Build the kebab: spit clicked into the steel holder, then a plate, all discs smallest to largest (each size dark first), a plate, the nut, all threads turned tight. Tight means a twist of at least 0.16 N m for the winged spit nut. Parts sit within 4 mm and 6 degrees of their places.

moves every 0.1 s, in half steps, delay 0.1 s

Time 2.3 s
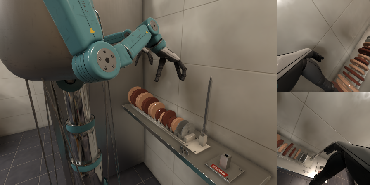C518 R534533408500600500597500523096t515488623i521606624m504606625e474509343 L509529513500600500403500477096t515512623i521394624m504394625e414490512

hold
L498504493497500500500
L492514468493500502500
L482530427482498506500
L470544381470496509500e486542447
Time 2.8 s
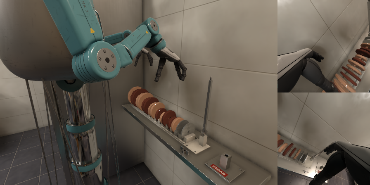C518 R534533408500600500597500523096t515488623i521606624m504606625e474509343 L508531508499600496403498476096t515512623i521394624m504394625e413491511

L457548340460494511500e479554424
L447538311453492514500e472556408
L440518297446490516500e469550395
L439494299446488516500e465542387
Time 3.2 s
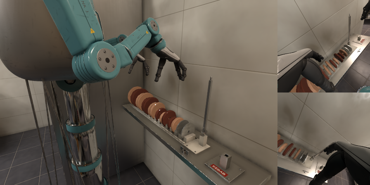C518 R534534408500600500597500523096t515488623i521606624m504606625e474509343 L498539472491594466405482475096t515512623i521394624m504394625e409501496

L443472315449486515500e468530387
L452456343452486515500e472518395
L461452379459486513500e478510410
L474458415470490509500e483504432
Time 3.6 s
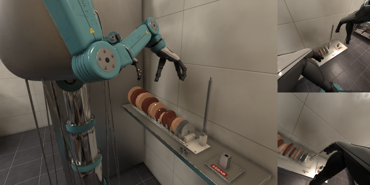C518 R534533408500600500597500523096t515488623i521606624m504606625e474509343 L487532434488574434411463475096t515512623i521394624m504394625e402508472

L486470450481494505500e490500458
L494486479490498502500
hold
hold
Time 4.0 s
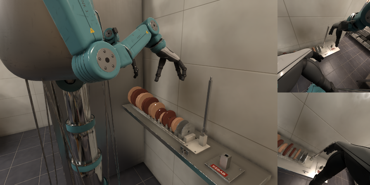C518 R534533408500600500597500523096t515488623i521606624m504606625e474509343 L484526424488565425413457476096t515512623i521394624m504394625e399508462

hold
hold
R501500498
R509496492498498496500
R523486478493496487500
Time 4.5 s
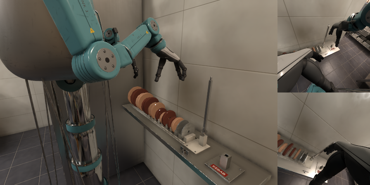C518 R534533407500600500597500523096t515488623i521606624m504606625e474509342 L484526425488565425413457476096t515512623i521394624m504394625e399508462

R541472459486492476500
R555458442480488468500e534484445
R567442426473484460500e542476431
R573426415467482455500e544466420
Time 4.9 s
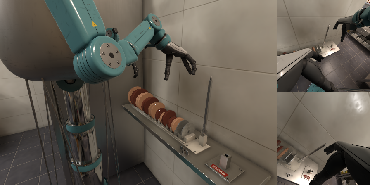C518 R545526397520597489594485531096t515488623i521606624m504606625e478507335 L484526425488565425413457476096t515512623i521394624m504394625e399508463

R574408408461480450500e545456413
R568392406456480446500e543446406
R559382408452480445500e538436405 L500500500
R546376414449482446500e531428407
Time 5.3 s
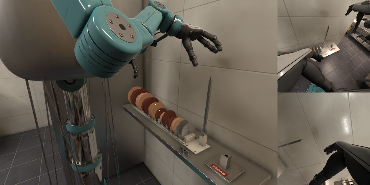C518 R561505377556576468578465552096t515488623i521606624m504606625e488498317 L484526425488565425413457476096t515512623i521394624m504394625e399508463

R533374421449484449500e522424412
R518380433450486454500e513424420
R508390442453490459500e505426430
R501406454459492465500e500434443
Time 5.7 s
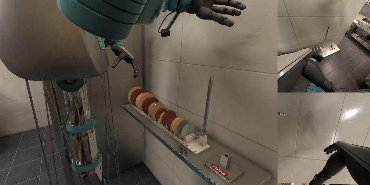C518 R568477361581536455557464574096t515488623i521606624m504606625e493482298 L484526425488565425413457476096t515512623i521394624m504394625e399508463

R496424466466494472500e495446455
R493444477475496480500e495460468
R494464485484498487500
hold
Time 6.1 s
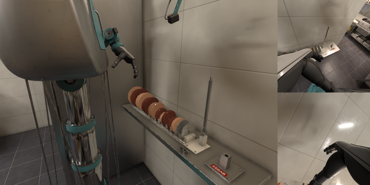C518 R567462354588510453548472583096t515488623i521606624m504606625e492470288 L484526425488565425413457476096t515512623i521394624m504394625e399508463

hold
R502500501
hold
R500500500
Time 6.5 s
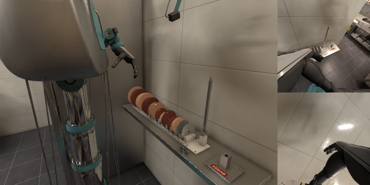C518 R567461354588508453547473584096t515488623i521606624m504606625e492469287 L484526425488565425413457476096t515512623i521394624m504394625e399509463

hold
Re487528510
Re475554518
Re469566526
Re468568533
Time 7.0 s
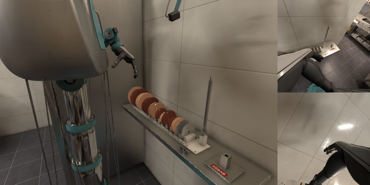C518 R567461354588509453547472584096t515488623i521606624m504606625e489474289 L484526425488565425413457476096t515512623i521394624m504394625e399508463

Re467570540
Re465570546
Re463568555
Re463564562
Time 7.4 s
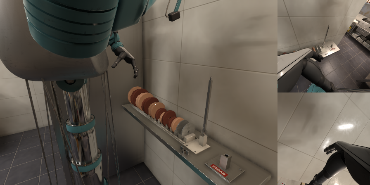C518 R567461354588509453547473584096t515488623i521606624m504606625e483489297 L484526425488565425413457476096t515512623i521394624m504394625e399509463

Re463560568
Re467554573
Re468546575
Re480528551
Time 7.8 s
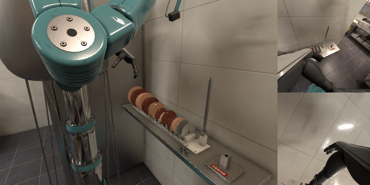C518 R567461354588509453547473584096t515488623i521606624m504606625e475501311 L484526425488565425413457476096t515512623i521394624m504394625e399508463

hold
hold
hold
B498502505
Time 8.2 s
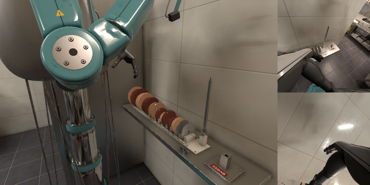C518 R567461354588509453547473584096t515488623i521606624m504606625e472505317 L484526425488565425413457476096t515512623i521394624m504394625e399508463

B492506515
B485512528
B479517541
R492496503 B473521553
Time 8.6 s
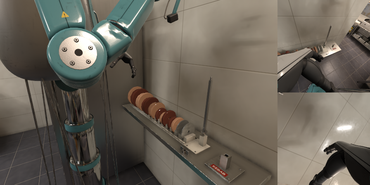C518 R566461361590509457544472586096t515488623i521606624m504606625e472505321 L480526428491565425414457472096t515512623i521394624m504394625e393508463

B468524562
B464526568
B462528571
B461528572
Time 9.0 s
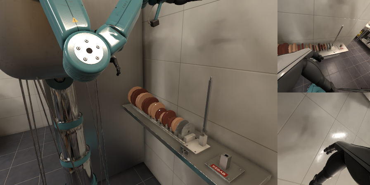C518 R555461393596509474527473592096t515488623i521606624m504606625e470505336 L457526443505565424421457457096t515512623i521394624m504394625e366508461

B462527571
B465526567
B469523561
B474520552
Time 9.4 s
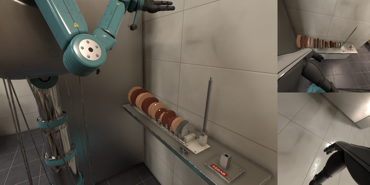C518 R533460427600508496507472596096t515488623i521606624m504606625e464505353 L427526455522565427432457441096t515512623i521394624m504394625e334508452

B479516541
B485511528
B492506515
hold
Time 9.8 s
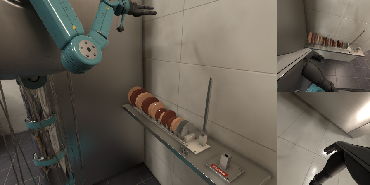C518 R517460444599508509494472596096t515488623i521606624m504606625e458505362 L408526458531565431440457432096t515512623i521394624m504394625e317508443

hold
hold
hold
hold
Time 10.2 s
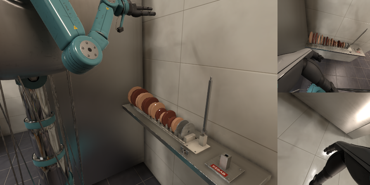C518 R517461445599509510493472596096t515488623i521606624m504606625e458505362 L408526458532565431441457432096t515512623i521394624m504394625e316508443

hold
hold
hold
R500502500 L500502500
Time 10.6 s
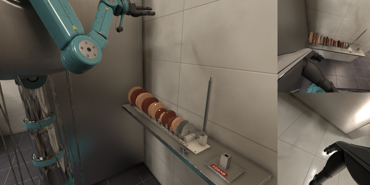C518 R516461445599509510493472596096t515488623i521606624m504606625e458505362 L408526458532565431441457432096t515512623i521394624m504394625e316508443

R498506501e500506500 L500506500e499506503
R500514500e502514499 L500514500e497516505
R500522500e504522499 L500522500e496524508
R502530499e504530499 L500530500e495530506
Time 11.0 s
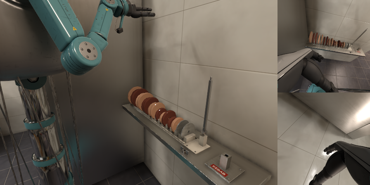C518 R516462445599509510493472596096t515488623i521606624m504606625e458506362 L408528458532565431441457432096t515512623i521394624m504394625e316510443

R500536500e502536499 L500536500e497538505
R500542500e500542500 L500542500e497542505
R500548500e497544497 L500548500e495542504
R500554500e494544495 L500552500e494540502
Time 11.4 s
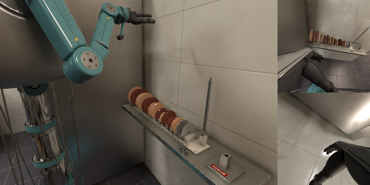C518 R516470445599509510493472596096t515488623i521606624m504606625e458514362 L408536458532565431441457432096t515512623i521394624m504394625e315517444

R500550500e495544497 L500550500e494540502
R500544500e500542500 L500544500e497540503
R500542500e502542499 L499542498e499540503
R500542500e502542499 L500542500e499542503
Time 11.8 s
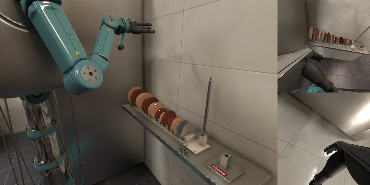C518 R517480445599509510493472596096t515488623i521606624m504606625e457523361 L408546458532565431441457432096t515512623i521394624m504394625e314526445

R500542500e502542499 L500542500e499542503
R500540500e503542501 L500540500e499542504
R500542500e503542501 L500542500e499542504
R500546500e500544500 L500544500e499542503
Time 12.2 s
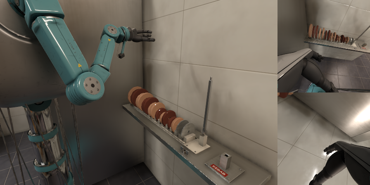C518 R516489445599509510493472596096t515488623i521606624m504606625e458532361 L408555458532565431441457432096t515512623i521394624m504394625e314535446

R500544500e502544499 L500544500e499542503
R500544500e501544502 L500544500e499542503
R501542502e503544501 L500542500e499542503
R501542502e503542501 L500540500e499542504
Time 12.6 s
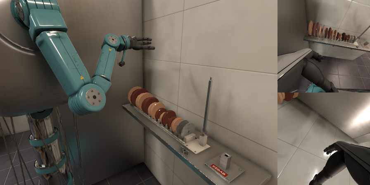C518 R516499445599509510493472596096t515488623i521606624m504606625e458541361 L408564458532565431441457432096t515512623i521394624m504394625e313544446

R500544500e502542499 L500544500e499540503
R500544500e502542499 L500544500e499542503
R500544500e500544500 L500544500e499542503
R500542500e503544501 L500542500e499542503
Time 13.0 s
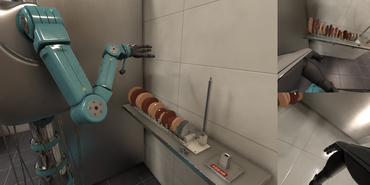C518 R517508445599509510493473596096t515488623i521606624m504606625e458550361 L408574458532565431441457432096t515512623i521394624m504394625e313552447

R500544500e501544502 L500544500e499542503
R500544500e500544500 L500544500e499542503
R500542500e503544501 L500542500e499540503
R502542499e504542501 L500542500e499540503
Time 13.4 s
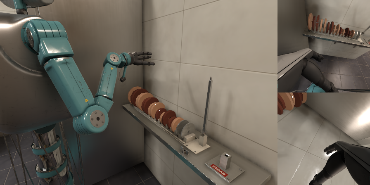C518 R517517445599509510493472596096t515488623i521606624m504606625e458560361 L408583458532565431441457432096t515512623i521394624m504394625e313561447

R502542499e503544501 L500542500e499540503
R500544500e501544502 L500544500e499540503
R498546501e500544500 L500546500e499540503
R500544500e502544499 L500544500e499540503
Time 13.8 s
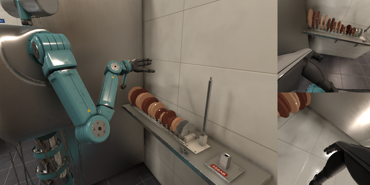C518 R517526445599509510493472596096t515488623i521606624m504606625e459569361 L408592458532565431441457432096t515512623i521394624m504394625e312570448

R500542500e503544503 L500542500e499540503
R503548501498500501500e503544503 L500542500e497540503
R504552505e503544503 L500544500e497540505
R506554505499500503500e503544503 L500542500e497540505
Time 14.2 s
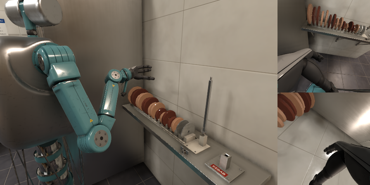C518 R517536446599509510493473596096t515488623i521606624m504606625e459579361 L408601458532565431441457432096t515512623i521394624m504394625e312578448

R506548505499500503500e506544506 L500538500e498540507
R503540503499500503500e511542509 L500532500e498540513
R503532503e510530505 L500524500e499530511
R503522503498500501500e503518503 L500518500498500501500e500516506
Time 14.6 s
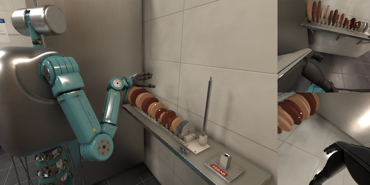C518 R518546447599511510493474596096t515488623i521606624m504606625e461588362 L408609458532565431441457432096t515512623i521394624m504394625e311587450

Re498506501 Le501506502
R500504500
hold
hold
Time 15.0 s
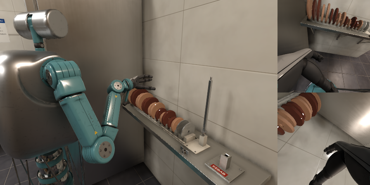C518 R518549447599511510493475596096t515488623i521606624m504606625e461590363 L408611458532565431441456432096t515512623i521394624m504394625e311589451

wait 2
E489494
E464482
E430465
E399449
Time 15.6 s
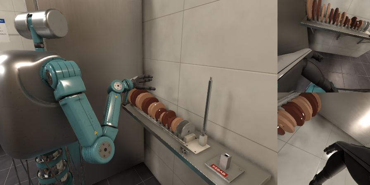C518 R518549447599511510493475596096t515488623i521606624m504606625e461591363 L408611458532565431441456432096t515512623i521394624m504394625e311589451

E379439
E373436
E382441
E407453
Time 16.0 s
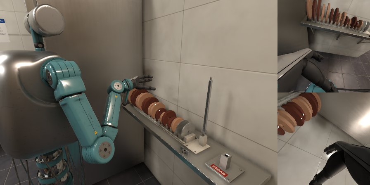C518 R518549447599511510493475596096t515488623i521606624m504606625e461591363 L408611458532565431441456432096t515512623i521394624m504394625e311589451

E442471
hold
hold
hold
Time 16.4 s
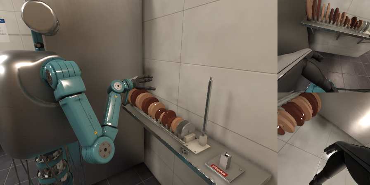C518 R518549447599511510493475596096t515488623i521606624m504606625e461591363 L408612458532565431441456432096t515512623i521394624m504394625e311589451

hold
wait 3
Ri499500500m500495500
Ri497500500m500471496
Ri495500500m501446477
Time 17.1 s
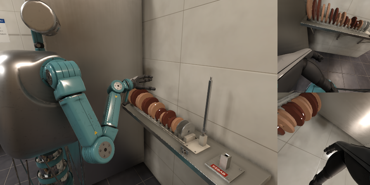C518 R518549447599511510493475596096t515488623i521606624m504603625e461591363 L408612458532565431441456432096t515512623i521394624m504394625e311589451

Ri495500500m502446460
Rm502467455
Rm501489470
hold
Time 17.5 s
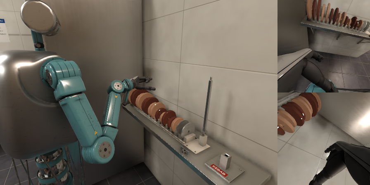C518 R518549447599511510493475596071t515488623i515605624m506544582e461591363 L408612458532565431441456432096t515512623i521394624m504394625e311589451

hold
hold
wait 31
R503502499500502500500i500498501
R522512494497516503500t500506502i500489502
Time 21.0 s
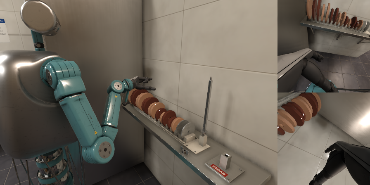C518 R518549447599511509494475596071t515488623i515605624m506544575e461591363 L408612458532565431441456432096t515512623i521394624m504394625e311589451

R546522489494528504500t500511501i500483501
R558526486492534503500t500511501i500486501
R559526484492536503500t500512500i500490500
R559526484491538505500t500510500i500489500
